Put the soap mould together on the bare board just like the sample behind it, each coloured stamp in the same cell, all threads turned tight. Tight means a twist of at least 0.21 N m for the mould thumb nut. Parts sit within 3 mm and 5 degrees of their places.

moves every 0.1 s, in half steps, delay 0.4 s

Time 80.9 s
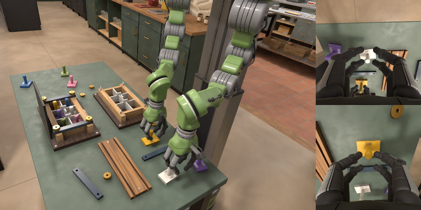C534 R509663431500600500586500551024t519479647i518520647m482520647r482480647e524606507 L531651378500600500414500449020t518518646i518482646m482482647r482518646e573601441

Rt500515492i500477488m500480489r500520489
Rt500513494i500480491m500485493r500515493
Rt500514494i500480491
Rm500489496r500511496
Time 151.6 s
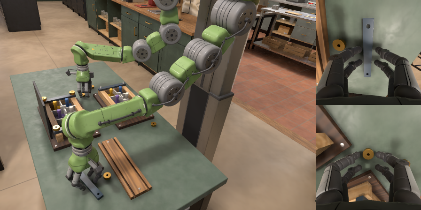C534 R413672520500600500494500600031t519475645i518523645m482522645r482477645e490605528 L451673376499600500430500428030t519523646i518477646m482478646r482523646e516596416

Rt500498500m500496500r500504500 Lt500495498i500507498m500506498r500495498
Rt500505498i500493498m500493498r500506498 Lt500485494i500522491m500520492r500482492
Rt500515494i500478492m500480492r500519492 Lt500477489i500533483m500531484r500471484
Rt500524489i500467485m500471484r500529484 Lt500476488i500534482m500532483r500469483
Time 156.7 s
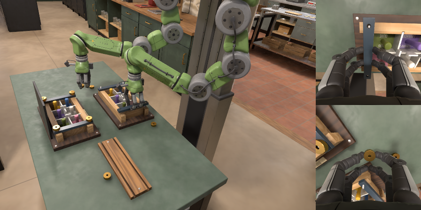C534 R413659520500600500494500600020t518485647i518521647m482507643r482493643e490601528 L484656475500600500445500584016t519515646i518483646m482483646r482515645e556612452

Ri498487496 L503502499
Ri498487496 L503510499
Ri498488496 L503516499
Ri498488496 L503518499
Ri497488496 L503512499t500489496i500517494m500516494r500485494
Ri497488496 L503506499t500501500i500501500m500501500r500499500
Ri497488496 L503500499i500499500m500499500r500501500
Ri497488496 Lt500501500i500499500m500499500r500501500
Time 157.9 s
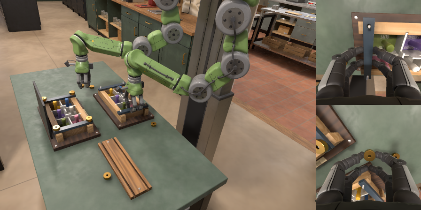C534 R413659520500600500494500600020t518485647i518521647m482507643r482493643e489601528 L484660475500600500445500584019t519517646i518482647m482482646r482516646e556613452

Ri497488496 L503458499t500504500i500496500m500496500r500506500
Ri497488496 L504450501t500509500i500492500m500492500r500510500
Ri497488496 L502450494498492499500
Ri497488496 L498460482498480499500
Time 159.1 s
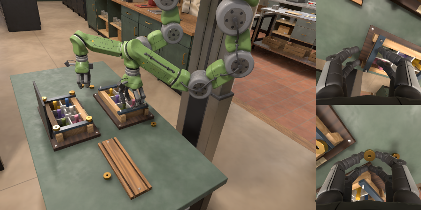C534 R413659520500600500494500600020t518485647i518521647m482507643r482493643e489601528 L482646463500600500415500553043t519530647i518470647m482471646r482530647e554609451

Ri496488496 L480524393497390501500
Ri496488496 L480526393497390501500
Ri496487496 L480528393499390502500
Ri496487496 L479530392499390502500
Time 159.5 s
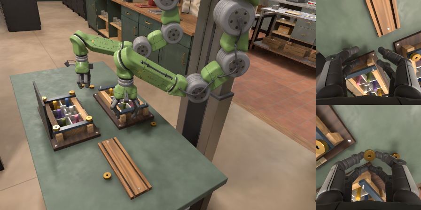C534 R413659520500600500494500600020t518485647i518521647m482507643r482493643e490601528 L477648441500600501402500478044t519530647i518470647m482471646r482530647e549611447

Ri496488496 L479530392497390501500
Ri496488496 L480530393497390501500
Ri497488496 L479530395499390502500
Ri497488496 L480530397499392502500
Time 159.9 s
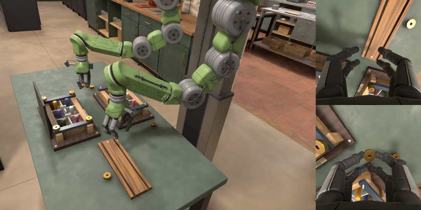C534 R413659520500600500494500600019t519485647i518521647m482507643r482493643e490601528 L473653419500600501447501415044t519530647i518470647m482470646r482530647e542615440

Ri497487496 L483528407499404502500
Ri497487496 L487524426497422501500
Ri497488496 L490520450496446502500
Ri497488496 L495516475498470503500
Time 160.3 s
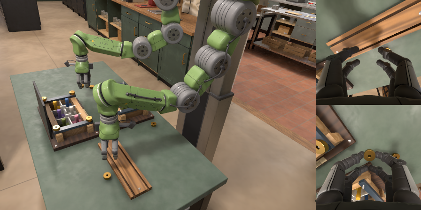C534 R413659520500600500494500600019t519485647i518521647m482507643r482493643e490601528 L468660397501600501522500402044t519530647i518470647m482470646r482530647e535614431

Ri497488496 L498512492
Ri497487496 L501506498499498502500
Ri497487496
Ri497488496 L502502501
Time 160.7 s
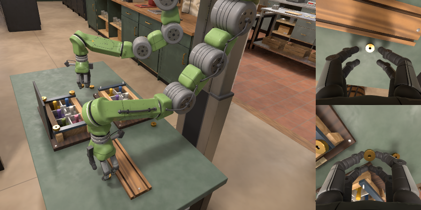C534 R413659520500600500494500600019t519485647i518521647m482507643r482493643e490601528 L465665381501600500571500430044t519530647i518470647m482470646r482530647e529609423

Ri497488496
Ri497488496
Ri497487496
Rt499508497i497487496
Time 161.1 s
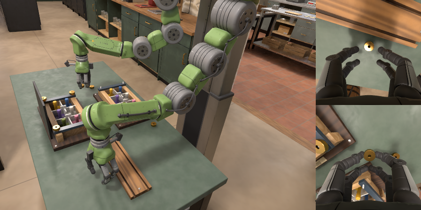C534 R413659520500600500494500600019t519485647i518521647m482507643r482493643e490601528 L464667380500600500575500434044t519530647i518470647m482470646r482530647e529609422

Ri497488496
Ri497488496
Ri497488496 L503498499
Ri497487496
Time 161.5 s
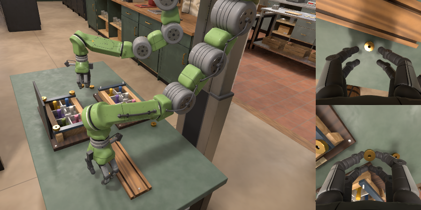C534 R413659520500600500494500600019t519485647i518521647m482507643r482493643e490601528 L464667380500600500575500433044t519530647i518470647m482470646r482530647e529609422

Ri497487496 L503500499t500499500i500502500m500501500r500498500
Ri497487496 L504506498t500494499i500509498m500509498r500490498
Ri497488496 L507514497t500499500i500502500m500501500r500498500
Ri497488496 L506522499t500493499i500510498m500510498r500490498
Ri497488496 L503524499t500501501i500498501m500498501r500503501
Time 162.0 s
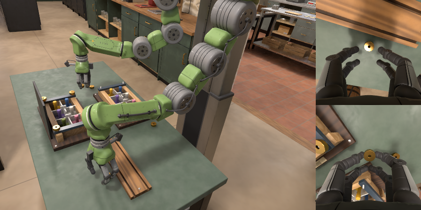C534 R413659520500600500494500600019t518485647i518521647m482507643r482493643e490601528 L464667380500600500574500433044t519530647i518470647m482470646r482530647e529609422

Ri497487496 L502520501
Ri497487496 L502512501500498500500t500498501i500501501m500501501r500498501
Ri497487496 Lt500490500i500509500m500509500r500490500
Ri497488496 Lt500497499i500504499m500503499r500496499
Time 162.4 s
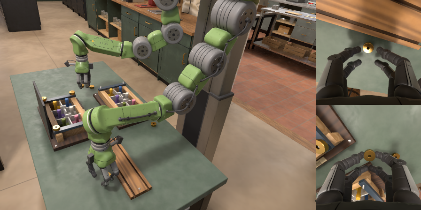C534 R413659520500600500494500600020t518485647i518521647m482507643r482493643e490601528 L465671379500600500575500433032t519525646i518477646m482477645r482523646e529609422

Ri497488496 Lt500488496i500516495m500516495r500484494
Ri497488496 Lt500480491i500529487m500527488r500473487
Ri497487496 Lt500473487i500537480m500535481r500465480
Ri497487496 Li500534481m500525486r500475486
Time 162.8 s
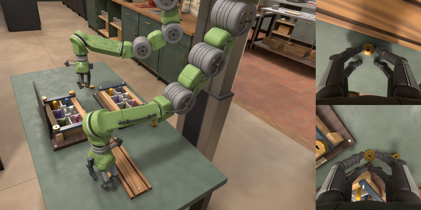C534 R413659520500600500494500600019t518485647i518521647m482507643r482493643e490601528 L465673379500600500575500434025t519521647i518479647m482479646r482520647e529609422

Ri497487496 Lt500473487i500535481m500522488
Ri497488496
Ri497488496 Lt500474488r500479488
Ri497488496 L504496501t500475488
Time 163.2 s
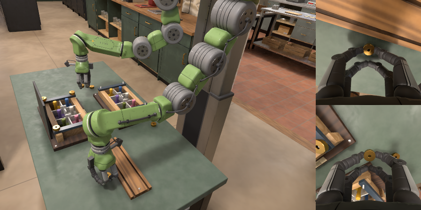C534 R413659520500600500494500600019t518485647i518521647m482507643r482493643e490601528 L465673379500600500575500434018t519518646i518484645m482494641r482505640e529609422

Ri497487496 L504488501
Ri496487496 L502476501t500476489i500534482m500520488r500480489
Ri496487496 L502460501
Ri496488496 L502448501t500477489i500533483m500519489r500481489
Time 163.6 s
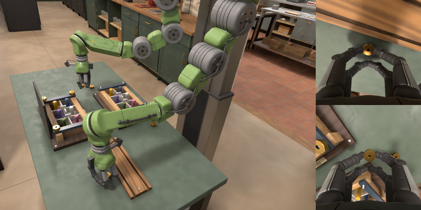C534 R413659520500600500494500600020t518485647i518521647m482507643r482493643e490601528 L465673379500600500575500434018t519517645i518483645m482495641r482505641e529609422

Ri496488496 L502444501
Ri496488496 L502450501t500478490i500532484m500518490r500482490
Ri496487496 L503464499
Ri496487496 L503480499
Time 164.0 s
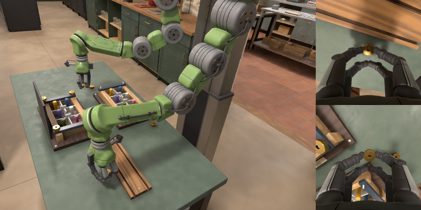C534 R413659520500600500494500600019t518485647i518521647m482507643r482493643e490601528 L465668380500600500575500434018t519517646i518483645m482495641r482505641e529609422

Ri496487496
Ri496488496
Rt501508497i496488496
Ri496488496
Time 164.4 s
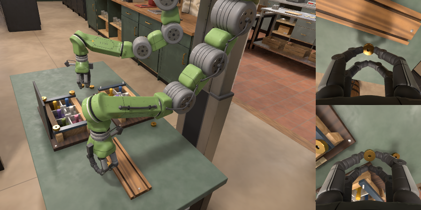C534 R413659520500600500494500600019t518485647i518521647m482507643r482493643e490601528 L465659380500600500575500434018t519517646i518483645m482495642r482505641e529608422

Ri496487496 B498499500
Rt500508497i496487496 Li500531485m500517491r500483491 B491494500
Ri496487496 B481486500
Ri496488496 B470477501
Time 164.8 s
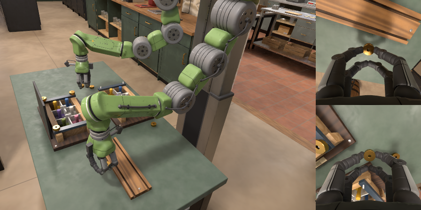C534 R413659520500600500494500600020t519485647i518521647m482507643r482493643e490601528 L465659379500600500575500434018t519517646i518483645m482495642r482505641e529608422

Ri496488496 B461470501
Ri496488496 Lt500479491 B453465501
Ri496487496 B448462500
Ri496487496 B446460500
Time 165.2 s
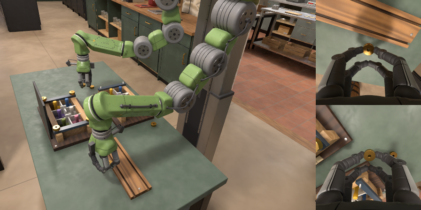C534 R415659524500600501494499600019t519485647i518521647m482507643r482493643e491601532 L467660384500600501575500434018t519517646i518483646m482495642r482505641e530608426

Ri496487496 B447460501
Ri496488496 Lt500479491i500529486m500516492r500484492 B450463501
Ri496488496 Lr500485492 B455467501
Ri496488496 Lt500480491m500515492 B463473500
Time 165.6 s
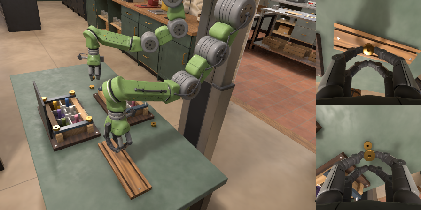C534 R423659549500600500494500600019t519485647i518521647m482507643r482493643e499601553 L475658408500600500575500434018t519518646i518483646m482494642r482505641e538608447

Ri496487496 Li500528487 B472479500
Ri497487496 B483487500
Ri497487496 Li500527487m500514492r500486492
Ri497488496
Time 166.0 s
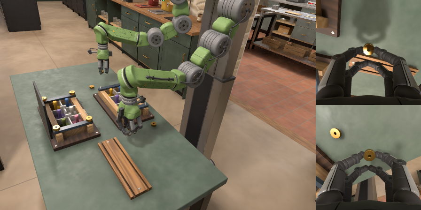C534 R431659572500600500493500600019t519485647i518521647m482507643r482493643e507601577 L484658431500600500575500434018t519518646i518483646m482494642r482505642e546608471

Ri497488496 Lt500481492r500486493
Ri497488496
Ri497487496
Ri497487496
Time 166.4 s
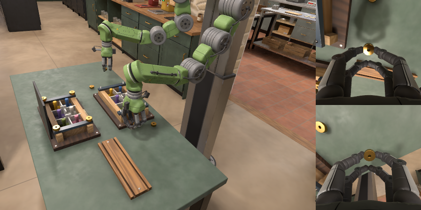C534 R434659579500600499493500600019t519485647i518521647m482507643r482493643e510601587 L486658439500600499575500434019t519518646i518483646m482494642r482505642e549608480

Ri497487496
Ri497488496 Lm500513493
Ri497488496 Lr500487493
Ri497488496 Li500527488
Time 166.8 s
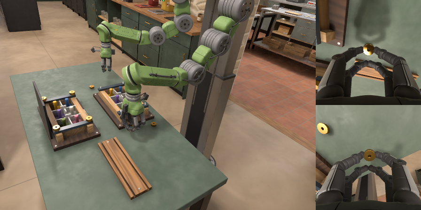C534 R433659578500600500493500600019t519485647i518521647m482507643r482493643e510601586 L486659437500600500575500434019t519518646i518483646m482494642r482505642e549608480

Ri497487496
R504494493500498500500i497487496 L501492506500492500500
R505488482500492500500i497487496 L497484515500482500500
R508482460500484500500i497488496 L488476528500462500500
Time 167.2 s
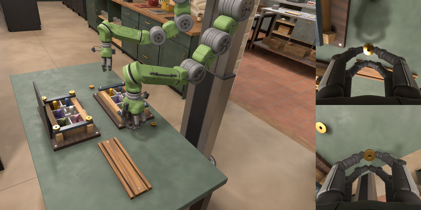C534 R433659578500600500493500600019t519485647i518521647m482507643r482493643e510601586 L486659438500600500575500434019t519518646i518483646m482494642r482505642e549608480

R513478434500476500500i497488496 L479472539500442500500
R527474410500466500500i497488496 L470470552500420500500
R543474394500458500500i497487496 L464470560500406500500
R564474391500452500500i497487496 L463472565500400500500
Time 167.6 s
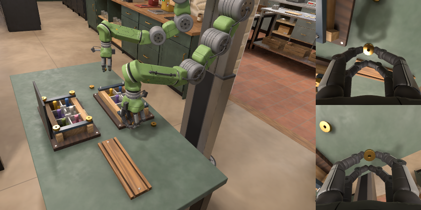C534 R434658576500600500490500599019t519485647i518521647m482507643r482493643e510601586 L485657439500600500581500441019t519518646i518483646m482494642r482505642e549608481

R586474401498452499500i497487496 L464474563502400501500
R600478420498454499500i497488496 L471482553502416501500
R604480440498456499500i497488496 L479490541502436501500
R592488461498464499500i497488496 L489498527500460500500
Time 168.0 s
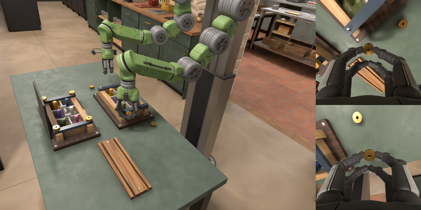C534 R440653557500600501465499594019t519485647i518521647m482507643r482493643e512599582 L478651450500600500600500495019t519518646i518483646m482494642r482505642e546607484

R571494478498474499500i498487496 L495502514500480500500
R544502489498484499500i498487496 L499508504
R522504493499492497500i498488496 L500508500
R508508498i498488496 L503506499501500503500
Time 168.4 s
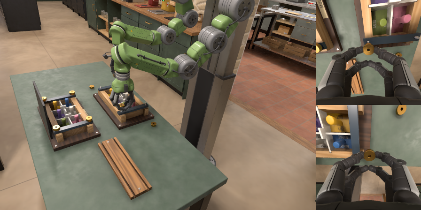C534 R459649541499600501437499578019t519485647i518521647m482507643r482493643e522598582 L472649460500600500588500547019t519518646i518483646m482494642r482505642e542606488

R503510499i498488496 L502504501
R503508502i498487496
R503504502i498487496
Ri498488496
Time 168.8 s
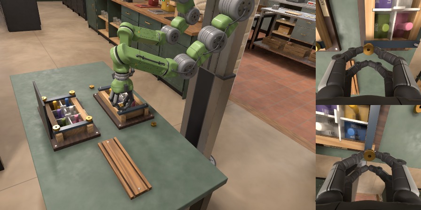C534 R467649539500600500430500571019t519485647i518521647m482507643r482493643e528598585 L472650461501600500586499552019t519518646i518483646m482494642r482505642e541606488

Ri498488496 L503498499
Ri498488496
Ri498487496
Ri498487496
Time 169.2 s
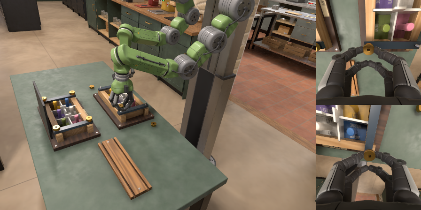C534 R467651539500600500430500571019t519485647i518521647m482507643r482493643e528599585 L472651461500600500585500552019t519518646i518483646m482494642r482505642e542606489

Ri498488496
Ri498488496
R501498503i498488496 L502498504
Ri498487496
Ri498487496
Ri498488496
Ri498488496 L503498499
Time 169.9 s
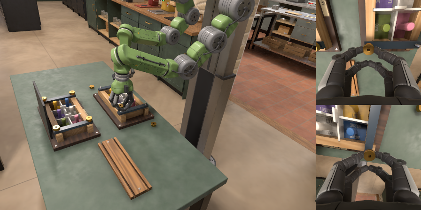C534 R467651539500600500430500571019t519485647i518521647m482507643r482493643e528599585 L472651461500600500585500552019t519518646i518483646m482494642r482505642e542606488

R504500501i498488496 L503498499500498500500
R508504498499500502500i498487496 L506500499498494499500
R509510497i498487496 L507506500498492499500
R507516497i498488496 L507514500500494500500
R504520498i498488496 L503518499
R503516499i499488496 L503518499
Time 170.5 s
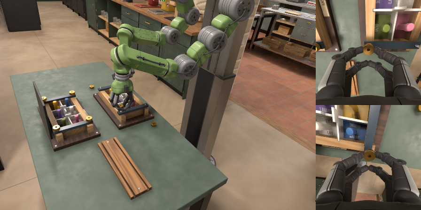C534 R467651539500600500430500571019t519485647i518521647m482507643r482493643e528599585 L472651461500600500585500553019t519518646i518483646m482494642r482505642e542606489

R502514501i499487496m500498499r500502499 L503514499
R502506501i499487496
Ri499488496
Ri499488496
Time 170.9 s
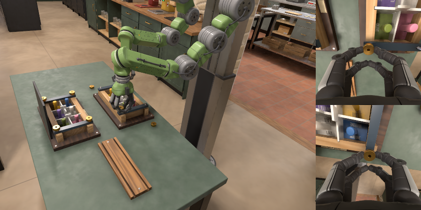C534 R468655539500600500430500571019t519485647i518521647m482507643r482493643e529600585 L472654461500600500583500556019t519518646i518483646m482494642r482505642e543607489

hold
R504502501500508500500 L501500498498506499500t500482492i500525488m500512493
R507502497500530500500 L498500496498530499500
R507500493500560500500 L493500496500560500500
R506500487500592500500 L489500495500592500500
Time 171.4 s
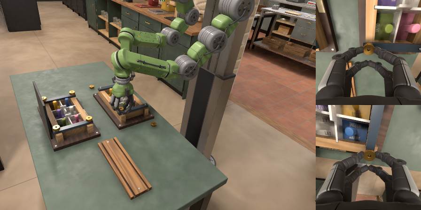C534 R468656538500600500430500571019t519485647i518521647m482507643r482493643e529601585 L472655461500600500583500556018t519518646i518483646m482494642r482505642e543607489

R504500483500614500500 L484500499500612500500t499481492i500526487m500514493
R502500482498622499500 L482500502500622500500
R498500482498624499500 L482500505500624500500
R494500484498624499500 L486500510500622500500
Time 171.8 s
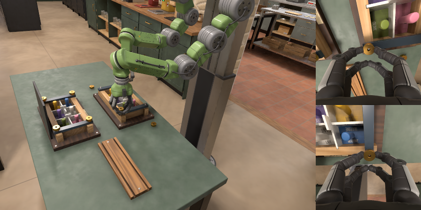C534 R468656537499600500452500588019t519485647i518521647m482507643r482493643e529602585 L471655461500600500595500530019t519518646i518483646m482494642r482505642e542606489

R490500486501622498500 L488500514500622500500
R488500489501622498500 L492500516500624500500
R486500493500624500500t499509496i499488496m500497499 L495500518500624500500
R483500496499624502500i499488496r500503499 L498500521500622500500
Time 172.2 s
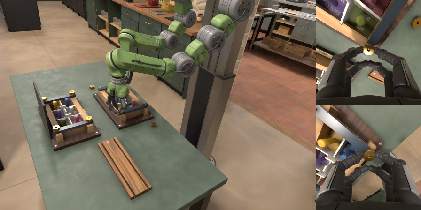C534 R468656534499600499535501594019t519485647i518520646m482507643r482493643e527606583 L467655461500600500585500448018t518518646i518483646m482494642r482505642e539604488

R483500500500624500500t500510496i499487496 L503500521500622500500
R485500504498622499500i499486495m500496498r500504498 L508500520500624500500
R486500507500622500500t500511496i499485495m500495498r500505498 L512500518502624501500
R488500511500622500500i499485495 L516500516502622501500
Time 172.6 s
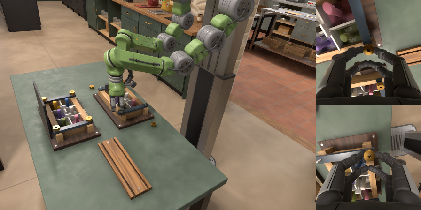C534 R465656531499600500594500534019t519485646i518520646m482506643r482493643e523609580 L465655465501600500516500401019t518518646i518483646m482494642r482505642e537602489

R490500515500624500500t500511496i499485495 L518500512500622500500
R493500517499622502500i499485495e496506499 L520500509500622500500e514514505
R496500519500624500500e499508504 L523500506500624500500e517512504
R501500520500622500500t500510496i499486495m500496498r500504498e501512506 L524500500501622498500e518508502
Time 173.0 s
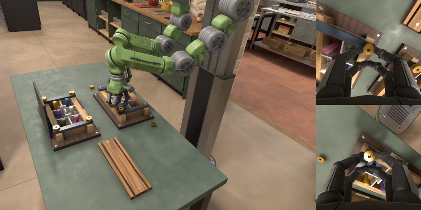C534 R461656532500600500587500450019t518485646i518521646m482506643r482493643e521612579 L466655469500600500435500424018t518518646i518483646m482494642r482505642e539603491

R505500518500622500500i499486496m500497499e504514505 L522500496501624498500e516504501
R509500518500622500500i499486496r500503499e507514507 L523500491501624498500e512504496
R513500516500624500500t500509497i499486496e507514507 L521500487500624500500e511500495
R515500513500624500500i499486496 L516500484500622500500e511496495
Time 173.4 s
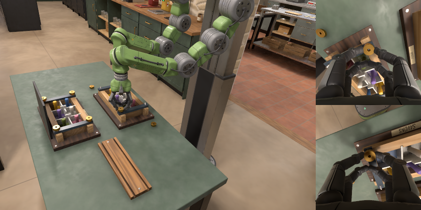C534 R460656536500600500518500402019t518486646i518521646m482506643r482493643e520614579 L470655470500600499400500500018t518518646i518483646m482494642r482505642e542606493

R517500511500616500500t501508497i498486496m500497499 L514500483500616500500t501481492i499526488e504496493
R514500507500596500500i498487496m500498499r500502499e505508503 L508500484501596498500i499526488e500496493
R512500503500570500500t500507497i498488496m500499499r500501499e503506502 L506500487501570498500i499526488m500513493e496494495
R508500503500536500500i498488496e502502501 L504500493498536499500i499526488e498496496
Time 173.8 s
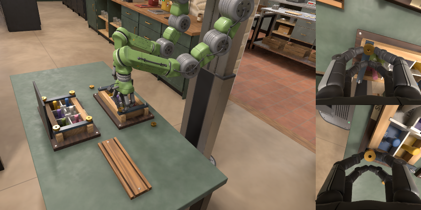C534 R461656539500600499437500422019t518486646i518521647m482506643r482493643e522617581 L473655468500600500436500576018t518518646i518483646m482494642r482505642e545607493

R503500502500512500500i498488497m500499500r500501500 Li499526488
Ri498487496 Li499526488
Rt500508497i498486496m500497499r500503499 L503500499500500500500i499526488
Ri498487496
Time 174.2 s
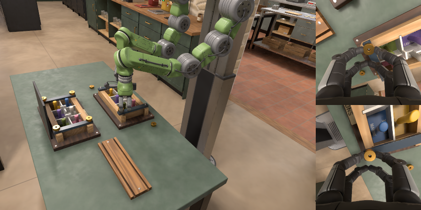C534 R464656540500600499404499473019t519486646i518522647m482506643r482493643e524619582 L475655466500600500491500600018t519518646i518483646m482494642r482505642e546606492

Ri498487496m500498499r500502499
Rt500505498i499491497 Lt500488495i499518493m500509496r500491496
Rt500501500i500498500m500499500r500501500 Lt500497499i500504499m500502499r500498499
Rt500499500i500501500m500501500r500499500 Lt500501500i500499500m500499500r500501500
